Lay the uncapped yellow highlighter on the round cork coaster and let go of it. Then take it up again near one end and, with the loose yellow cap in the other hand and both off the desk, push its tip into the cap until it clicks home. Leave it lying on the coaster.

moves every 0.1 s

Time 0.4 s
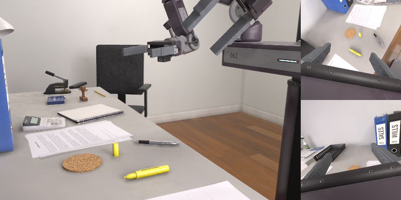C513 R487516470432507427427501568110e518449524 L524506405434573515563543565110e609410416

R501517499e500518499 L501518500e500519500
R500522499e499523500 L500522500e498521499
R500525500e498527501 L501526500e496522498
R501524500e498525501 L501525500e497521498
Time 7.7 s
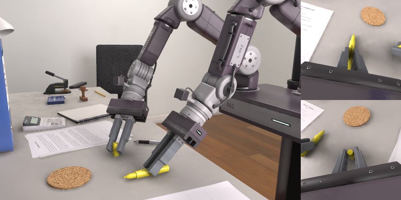C513 R472579430475571434407501536020e525480488 L496580404436571471459500591014e566474423

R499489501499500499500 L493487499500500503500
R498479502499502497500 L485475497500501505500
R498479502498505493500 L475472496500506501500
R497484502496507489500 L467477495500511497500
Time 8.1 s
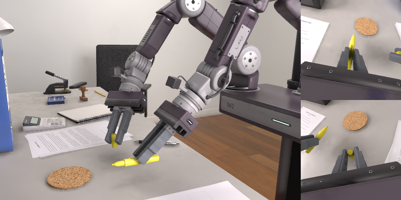C513 R471572431477571433409508541020e528477489 L488572403433570475464499593014e568471421

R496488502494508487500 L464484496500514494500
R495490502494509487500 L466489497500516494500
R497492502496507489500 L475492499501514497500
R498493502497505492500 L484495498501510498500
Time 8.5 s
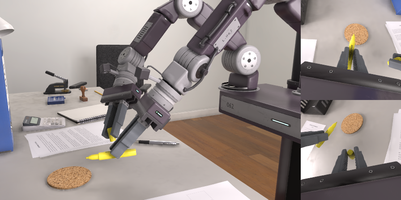C513 R469569432482570431417527549020e527477491 L475568402434575489484501599014e566473415

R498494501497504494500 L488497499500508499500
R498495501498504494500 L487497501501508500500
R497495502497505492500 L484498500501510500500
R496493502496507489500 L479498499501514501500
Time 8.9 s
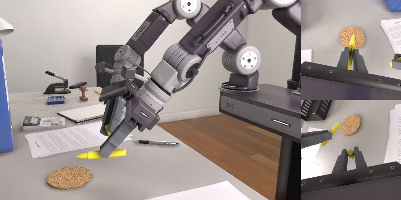C513 R468567433484568429425538553020e526478493 L469568402435576498498500600014e564476412

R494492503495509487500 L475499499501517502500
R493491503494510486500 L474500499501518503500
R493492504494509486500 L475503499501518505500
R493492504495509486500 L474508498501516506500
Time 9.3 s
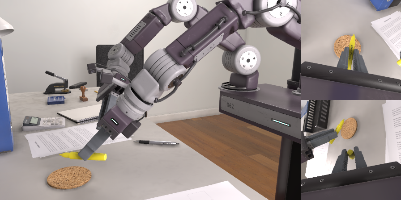C513 R464564434488565425443557559020e523480495 L457569401433573517524500597014e558486405

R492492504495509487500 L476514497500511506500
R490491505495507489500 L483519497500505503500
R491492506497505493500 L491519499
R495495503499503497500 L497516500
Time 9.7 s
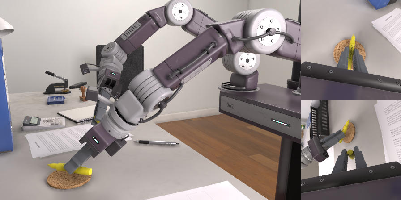C513 R460561436490563423457567560020e521483497 L451577400433571522531500595014e552500402

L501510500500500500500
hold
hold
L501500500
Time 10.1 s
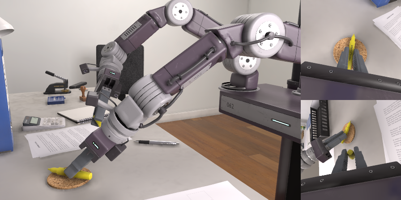C513 R460560436490563423458567561020e521483497 L451579400433571522531500595014e552502401

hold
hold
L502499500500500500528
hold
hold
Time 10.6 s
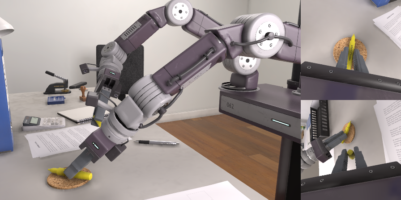C513 R460561436490563423457567561020e521483497 L451579400433571522531500595031e552502401

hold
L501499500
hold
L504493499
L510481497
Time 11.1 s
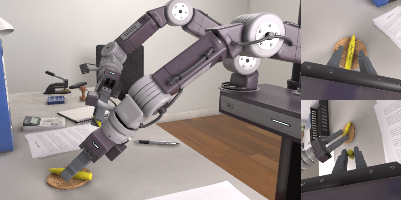C513 R460561436490563423457567561020e521483497 L451578400433571522531500595042e552501401

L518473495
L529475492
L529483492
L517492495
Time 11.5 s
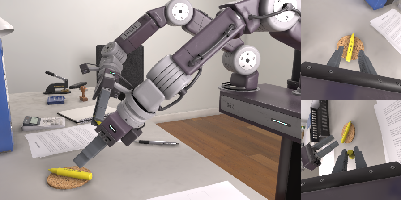C513 R460560436490563423457567560020e521483497 L461568397432570521531501595042e559487400

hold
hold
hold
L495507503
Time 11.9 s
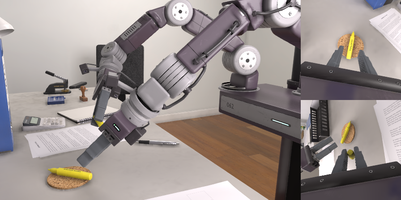C513 R460561436490563423457567561020e521483497 L462568397433571522531500595042e559487400

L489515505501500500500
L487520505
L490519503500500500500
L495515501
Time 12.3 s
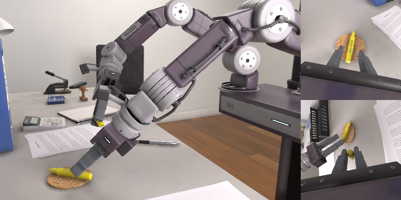C513 R460561436490563423457567561020e521483497 L457576399433571522531499595042e555495400

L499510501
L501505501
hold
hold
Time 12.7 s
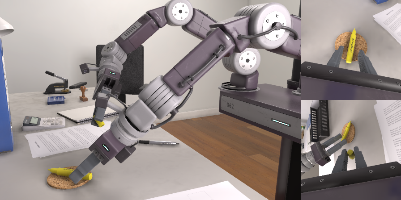C513 R460560436490563423457567561020e521483497 L456579399433571522531500595042e554497400

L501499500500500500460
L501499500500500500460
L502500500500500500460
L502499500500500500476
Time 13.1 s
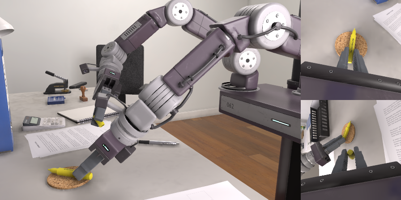C513 R460560436490563423457567561020e521483497 L456579399433571522531500595014e554497400

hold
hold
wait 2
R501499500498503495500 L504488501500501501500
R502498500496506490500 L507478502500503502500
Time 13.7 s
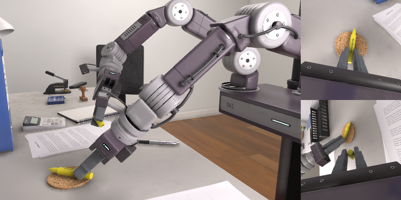C513 R460561436490562422460569561020e520484497 L457578399433571523532500595014e554496400

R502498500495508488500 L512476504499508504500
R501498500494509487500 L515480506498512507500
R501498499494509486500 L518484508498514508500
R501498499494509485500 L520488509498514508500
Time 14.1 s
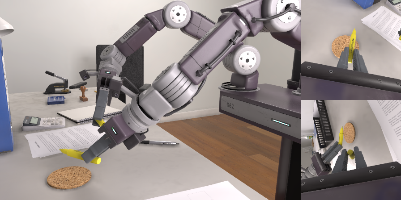C513 R460560436492557419483580558020e519486498 L462569401431565531545506589014e559488399

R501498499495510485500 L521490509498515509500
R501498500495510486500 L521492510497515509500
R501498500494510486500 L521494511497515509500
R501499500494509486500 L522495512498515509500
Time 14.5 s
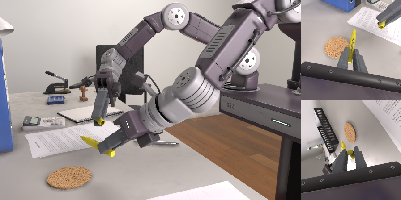C513 R460560436492552415509585552020e518487499 L471566405431558543561516577014e562484396

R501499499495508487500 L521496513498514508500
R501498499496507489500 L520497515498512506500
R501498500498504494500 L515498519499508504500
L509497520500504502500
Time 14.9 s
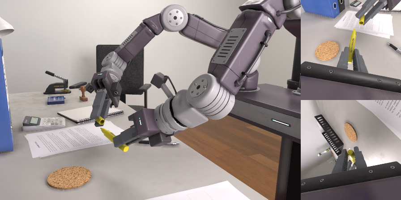C513 R460559435491549413527585545020e517488500 L479565412433552553571525566014e564483395

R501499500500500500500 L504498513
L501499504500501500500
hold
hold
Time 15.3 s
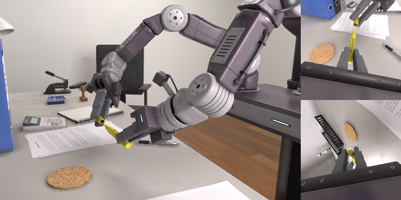C513 R460560435491549413527585545020e517488500 L479564415434552554572525564014e564482396

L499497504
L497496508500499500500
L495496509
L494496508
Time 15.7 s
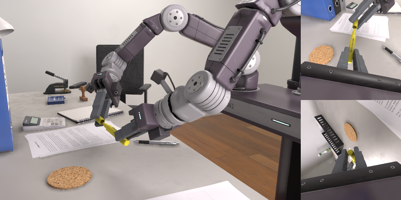C513 R460559436491549413527585545020e517488500 L478563417434552553572525565014e564481398

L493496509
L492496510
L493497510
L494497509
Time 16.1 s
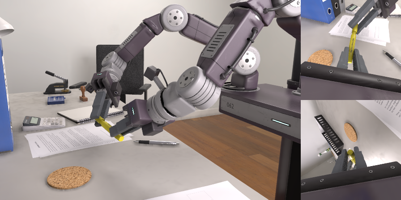C513 R460560435491549413527585545020e517488500 L474562422434552554572525565014e562482400

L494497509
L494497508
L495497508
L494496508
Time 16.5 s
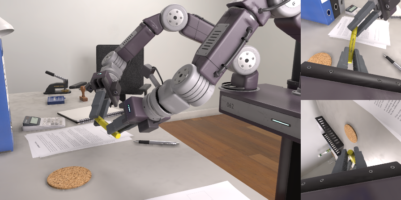C513 R459559437490549413527585545020e517488500 L472561424434553553572525565014e562482402

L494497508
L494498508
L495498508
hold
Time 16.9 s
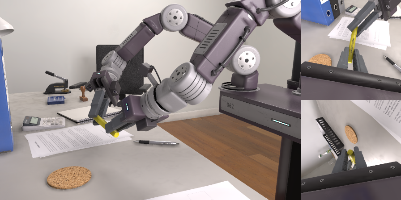C513 R459559437489549414527585545020e517488501 L471561425434553553572525565014e562482403

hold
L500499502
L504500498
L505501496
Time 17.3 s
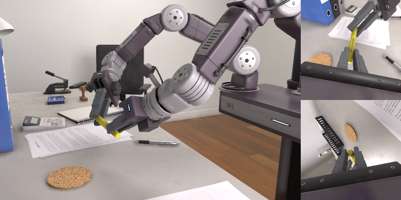C513 R460559436491549413527585545020e517488500 L472561424434553553572525565014e562482402

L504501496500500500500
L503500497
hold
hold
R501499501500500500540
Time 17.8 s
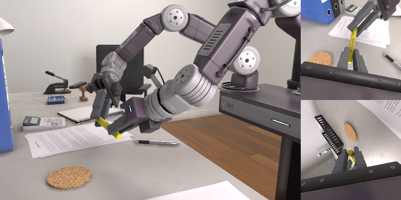C513 R460560435491549413527585545020e517488500 L473562423434553553572525565014e562482402

R501499501500500500540
R501499501499500500540
R501499500499500500530
R501499500500500500500
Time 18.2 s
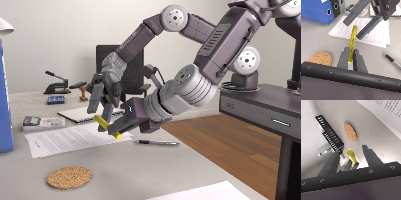C513 R460560436491548413527585544065e517488500 L473562423434553553572525565014e562482401

hold
R502497501 L501499499
R504491511 L500500494
R506485522 L498502488
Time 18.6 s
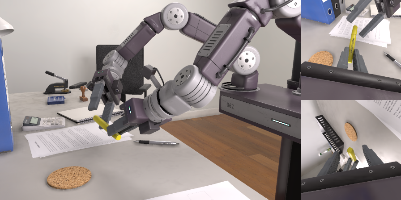C513 R461558437491548413527585545065e518487501 L473562422434553553572525565014e562482401

R510479528 L494503483500498499500
R513475529 L490503480501495497500
R515474526 L488504479502491494500
R515478521 L487505478502488492500
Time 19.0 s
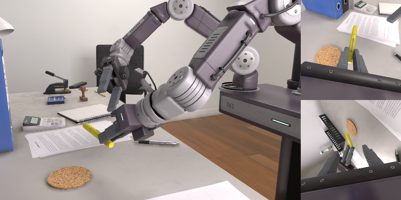C513 R466547450490548413527585544065e524478507 L468564413433556549567518572014e561486398

R510487512 L486506479502486490500
L486507479502486490500
L486509480502486490500
L486510480502486490500
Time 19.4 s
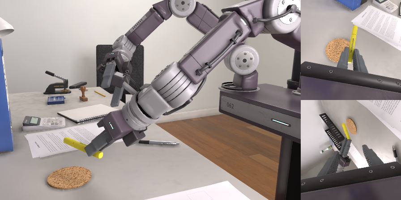C513 R468546452491548413527585544065e526475509 L462567405434564539556508583014e558490398

L487512482502487491500
L489515484502488493500
L493517488501492496500
L496518493500496498500
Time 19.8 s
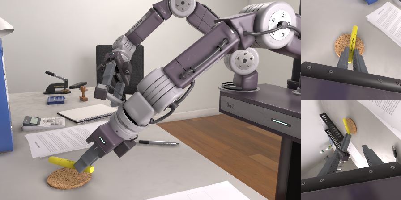C513 R468546452491548413527585545065e526476509 L457575398436571530542500591014e555497397

L499515497
L500511499
L501505500
hold
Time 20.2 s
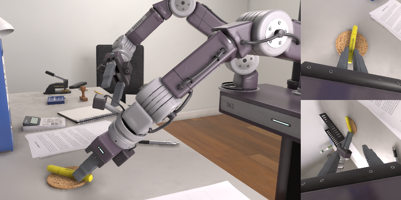C513 R468545452491548413527585545065e526475509 L457579398436571529541500591014e553501397

hold
L502500500500500500540
L502500500500500500540
L501500500500500500540
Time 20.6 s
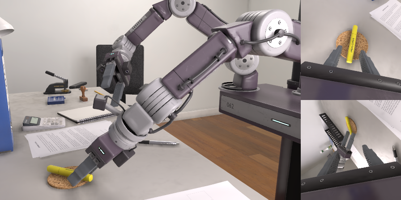C513 R468546452491548413527585545065e526476509 L457579397436571529541500591054e554500397

L501499500500500500514
hold
hold
L502497500
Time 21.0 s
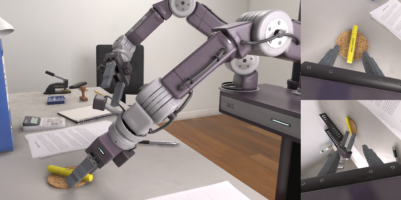C513 R468546452491548413527585545065e526476509 L457579398436571529541500591064e553501397

L503487499
L506475498
L513466495
L520461492
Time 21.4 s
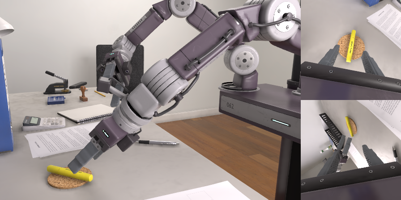C513 R468546452491548413527585544065e526476509 L460568396435571529541500591064e557493397

L525463490
L525470489
L516482493
L506494498501501499500
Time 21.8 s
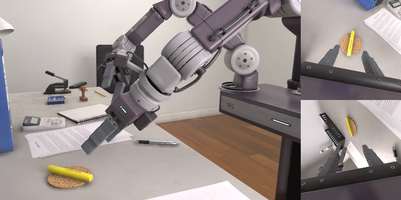C513 R468545452491548413527585544065e526476509 L468558392435571529541500591064e564482396

hold
L501500500
hold
hold
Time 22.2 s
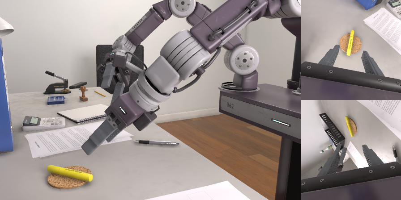C513 R468546452491548413527585545065e526476509 L468558392436571530541499591064e564482396

hold
hold
hold
hold
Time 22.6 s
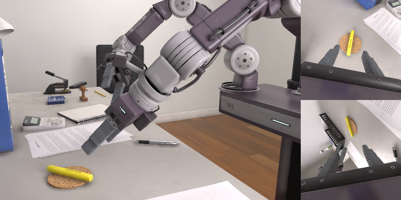C513 R468546452491548413527585545065e526476509 L468558392436571530541499591064e564482396

hold
hold
hold
hold
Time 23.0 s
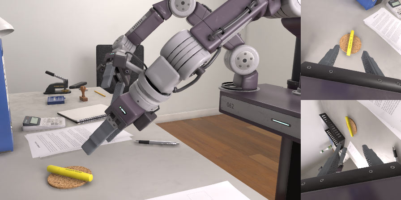C513 R468546452491548413527585545065e526476509 L468558392436571530541499591064e564482396

done
